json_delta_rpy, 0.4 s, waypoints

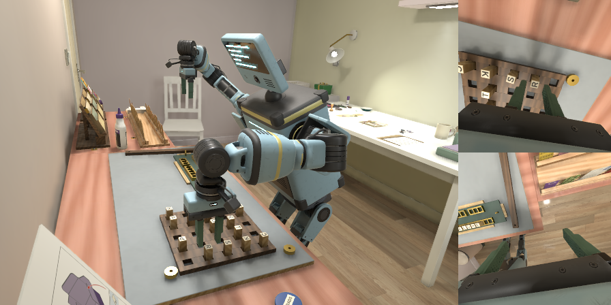R 365 -350 1257, 0 0 -100, 0 -100 0, 110. L 550 511 1062, 0 0 -100, 100 0 0, 33. Base. Camera 761 1087 1509, -38 -86 -35, -92 39 4

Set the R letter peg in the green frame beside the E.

{"right": {"position": {"x": 0.1, "y": 0.0, "z": -0.1}}, "left": {"position": {"x": 0.3, "y": -1.2, "z": -24.0}, "rotation": {"roll": 0.1, "pitch": 0.0, "yaw": -0.2}}, "base": {"forward": -0.1, "left": 0.1, "turn_left": 0.0}}
